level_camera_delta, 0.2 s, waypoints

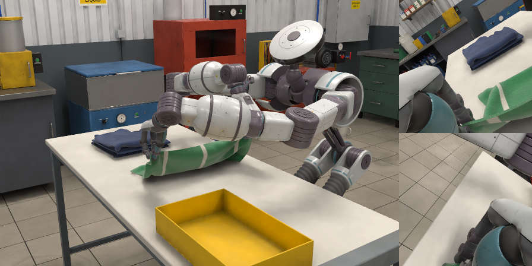R 192 517 1712, -9 98 16, 52 18 -83, 0, tips 21 42 155, 31 60 154, 5 60 154. L -174 519 1488, -10 98 15, 61 18 -77, 0, tips 21 -48 153, 32 -63 155, 6 -63 154. Base. Camera 658, 0 29 96, 100 1 0

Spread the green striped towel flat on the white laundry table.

R514520478501500501500t504536486i497481492m501491495 L514520478501500501500t504471488i496522490m501507496 B500500500
